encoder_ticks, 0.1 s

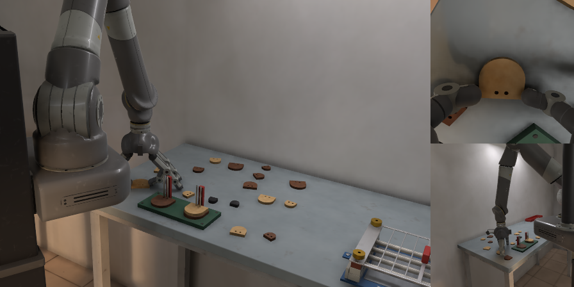R joints -59 36 -16 129 25 21 36, 344 279 9, 0 0 -100, 91 -43 0, 47, tips 0 -37 159, 30 118 163, 0 33 160, -30 117 163. Torso joints 791. Base. Camera -206 -921 638, 53 77 -35, 83 -55 5
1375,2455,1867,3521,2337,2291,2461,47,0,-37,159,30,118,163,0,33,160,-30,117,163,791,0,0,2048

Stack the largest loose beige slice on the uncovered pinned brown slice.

1365,2436,1856,3527,2318,2305,2456,31,0,-34,159,30,115,165,0,28,158,-30,116,164,791,0,0,2048
